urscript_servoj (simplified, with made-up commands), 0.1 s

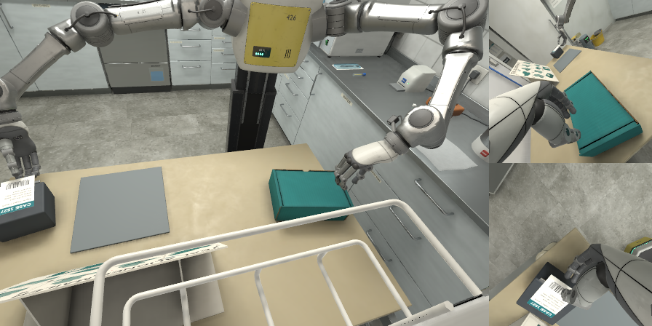R joints 25 84 -63 41 -20 55 -89, 564 -777 79, 88 36 -31, -29 -11 -95, 20, tips 16 33 134, 25 69 135, 7 70 135, -11 70 131. L joints 102 56 -129 87 -7 36 81, 656 152 156, 7 0 -100, -3 100 0, 30, tips 15 -27 135, 25 -73 136, 6 -74 136, -12 -74 132. Torso joints 807. Base. Camera 1089 -269 686, -68 16 -72, 11 99 12
right: servoj([0.4354, 1.4714, -1.1022, 0.7200, -0.3561, 0.9608, -1.5581])
right: rq_move(205)
right: set_thumb([0.016, 0.033, 0.134])
right: set_index([0.025, 0.069, 0.135])
right: set_middle([0.007, 0.070, 0.135])
right: set_ring([-0.011, 0.070, 0.131])
left: servoj([1.7751, 0.9693, -2.2522, 1.5102, -0.1156, 0.6295, 1.4107])
left: rq_move(181)
left: set_thumb([0.015, -0.027, 0.135])
left: set_index([0.025, -0.073, 0.136])
left: set_middle([0.006, -0.074, 0.136])
left: set_ring([-0.012, -0.074, 0.132])
set_torso([0.807])
set_base([0.000, 0.000, 0.0000])

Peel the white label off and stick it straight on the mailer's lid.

right: servoj([0.4710, 1.4495, -1.1165, 0.7013, -0.3800, 0.9580, -1.5372])
right: rq_move(211)
right: set_thumb([0.016, 0.037, 0.133])
right: set_index([0.025, 0.068, 0.135])
right: set_middle([0.007, 0.068, 0.135])
left: servoj([1.7756, 0.9705, -2.2521, 1.5123, -0.1161, 0.6287, 1.4108])
left: rq_move(182)
left: set_thumb([0.014, -0.027, 0.135])
set_base([0.000, 0.000, -0.0004])
